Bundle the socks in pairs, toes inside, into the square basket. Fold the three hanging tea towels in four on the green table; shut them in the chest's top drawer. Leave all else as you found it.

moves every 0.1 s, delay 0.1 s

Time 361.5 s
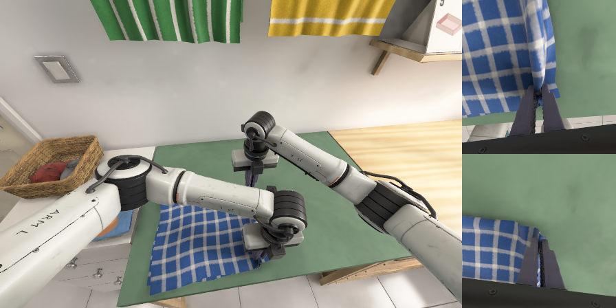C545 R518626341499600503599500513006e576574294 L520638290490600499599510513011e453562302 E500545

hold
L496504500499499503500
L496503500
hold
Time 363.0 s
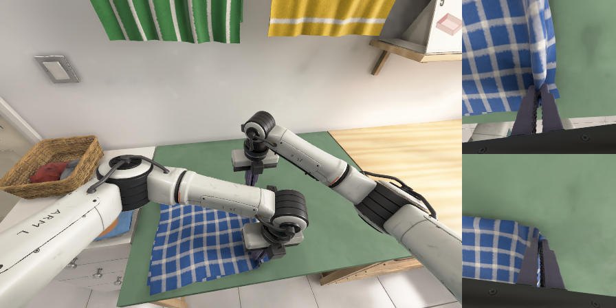C545 R518626341499600503599500513006e576574294 L519638290489599498598512513008e452562302 E500545

L495483499501501496500
L495482499500500496500
L495482499500500496500
L495483499501500496495
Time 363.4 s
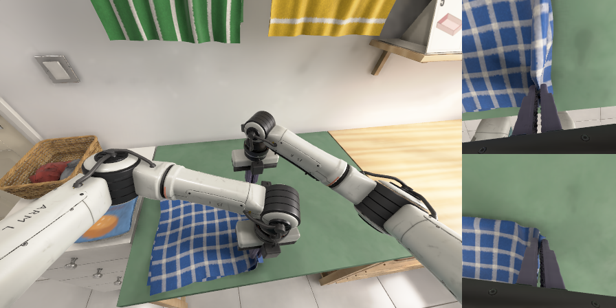C545 R518626341499600503599500513006e576574294 L517630289495600499599505512006e445558304 E500545

L497490499
L499497499500500499500
hold
hold
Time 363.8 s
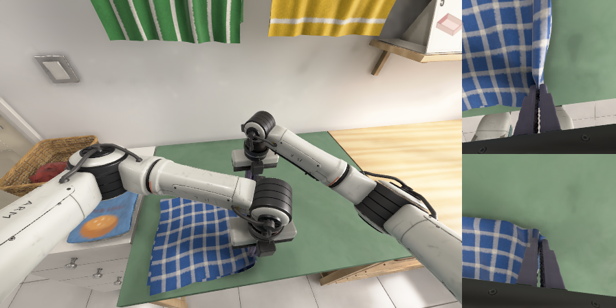C545 R518626341499600503599500513006e576574294 L515626289498600500599501512004e443558304 E500545

L501500500
hold
hold
hold
R493490499502500499500e497492505 L494494498500500499500
